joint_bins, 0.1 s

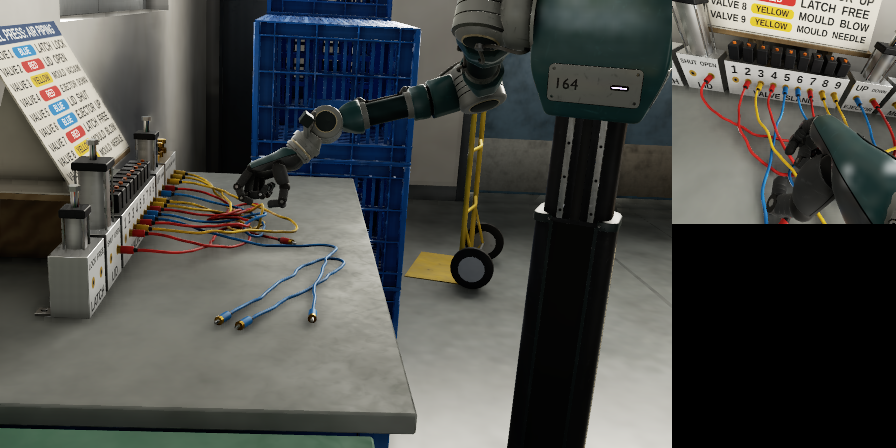R joints -66 11 63 100 83 -31 11, 27 -602 78, 46 9 -88, 25 -97 2, 18, tips 17 23 107, 17 68 107, 6 44 73, -10 40 65, -22 39 59. Torso joints 762. Base. Camera 1324 164 492, -87 -40 -28, -43 90 5

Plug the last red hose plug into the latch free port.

140 131 140 114 138 99 93 38 128 127 128 128 128 128 128 128 128 128 128 128 128 128 128 128 128 128 128
